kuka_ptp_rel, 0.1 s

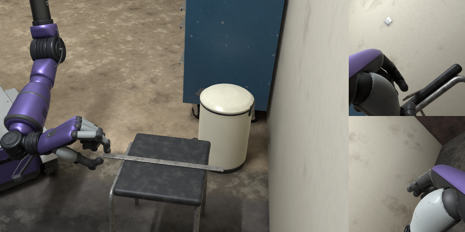R joints 11 24 -19 112 24 -19 88, 799 -156 651, 44 89 -11, 89 -45 -7, 168, tips 26 -19 216, 37 182 218, 7 183 219, -22 184 213, -49 181 180. L joints 27 0 -46 61 94 96 -77, 790 295 408, 52 71 -47, -34 -34 -88, 18, tips 29 -51 195, 29 -114 198, 11 -76 129, -17 -70 115, -37 -68 104. Torso joints 239. Camera 1880 -203 1369, -67 49 -55, 58 81 2

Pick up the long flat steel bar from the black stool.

L: PTP_REL {A1 0.22, A2 0.31, A3 0.21, A4 -0.35, A5 -0.06, A6 -0.50, A7 0.45}
L: SET_index({index_x 0.0, index_y -0.5, index_z -1.0})
